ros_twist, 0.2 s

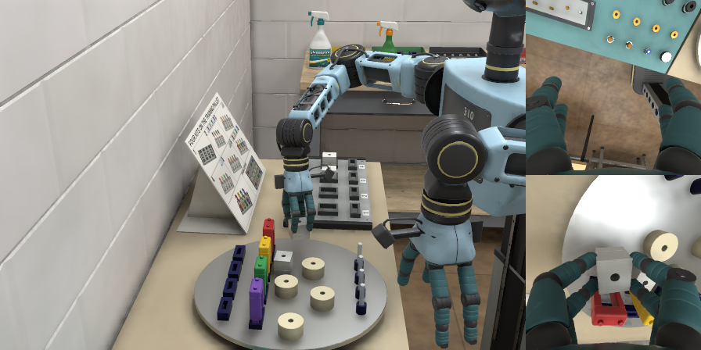R 394 -217 104, -1 20 -98, -5 98 20, 33, tips 19 -24 131, 19 25 131, -19 25 131, -19 -25 131. L 359 443 338, 0 0 -100, 0 -100 0, 112, tips 19 66 131, 19 -66 131, -19 -66 131, -19 66 131. Base. Camera 688 1088 843, -14 -90 -42, -99 16 -2

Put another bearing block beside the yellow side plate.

right_twist: {linear: {x: -0.141, y: -0.224, z: 0.030}, angular: {x: -0.06, y: 0.04, z: -0.25}}
right_gripper: {position: 0.019}
right_thumb: {thumb_x: 0.000, thumb_y: 0.000, thumb_z: 0.000}
right_index: {index_x: 0.000, index_y: 0.000, index_z: 0.000}
right_middle: {middle_x: 0.000, middle_y: 0.000, middle_z: 0.000}
right_ring: {ring_x: 0.000, ring_y: 0.000, ring_z: 0.000}
left_twist: {linear: {x: 0.000, y: 0.000, z: 0.000}, angular: {x: 0.00, y: 0.00, z: 0.00}}
left_gripper: {position: 0.112}
left_thumb: {thumb_x: 0.000, thumb_y: 0.000, thumb_z: 0.000}
left_index: {index_x: 0.000, index_y: 0.000, index_z: 0.000}
left_middle: {middle_x: 0.000, middle_y: 0.000, middle_z: 0.000}
left_ring: {ring_x: 0.000, ring_y: 0.000, ring_z: 0.000}
cmd_vel: {linear: {x: 0.000, y: 0.000}, angular: {z: 0.00}}
